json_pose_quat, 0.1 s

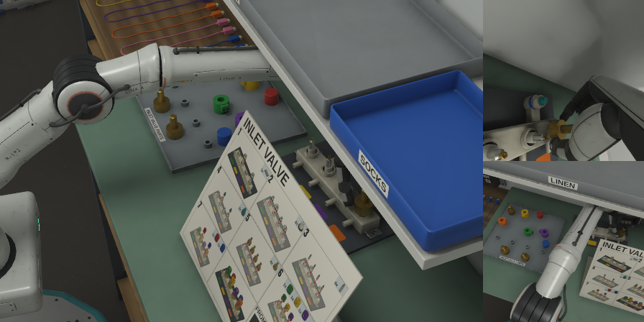R 839 -160 69, -19 -39 -90, 88 -47 2, 22, tips 21 36 176, 21 95 178, 10 64 89, -14 61 80, -31 59 72. Base. Camera 407 -1131 1130, 14 72 -68, 98 -22 -3
{"arm": {"position": [0.839, -0.160, 0.069], "rotation": [0.123, 0.838, 0.498, -0.187], "gripper": 0.022, "thumb": [0.021, 0.036, 0.176], "index": [0.021, 0.095, 0.178], "middle": [0.010, 0.064, 0.089], "ring": [-0.014, 0.061, 0.080], "little": [-0.031, 0.059, 0.072]}, "base": [0.000, 0.000, 0.000]}

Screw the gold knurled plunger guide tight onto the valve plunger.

{"arm": {"position": [0.838, -0.160, 0.069], "rotation": [0.141, 0.780, 0.586, -0.166], "gripper": 0.024, "thumb": [0.021, 0.035, 0.177], "index": [0.021, 0.096, 0.178], "middle": [0.009, 0.063, 0.092], "ring": [-0.014, 0.060, 0.081], "little": [-0.030, 0.058, 0.074]}}
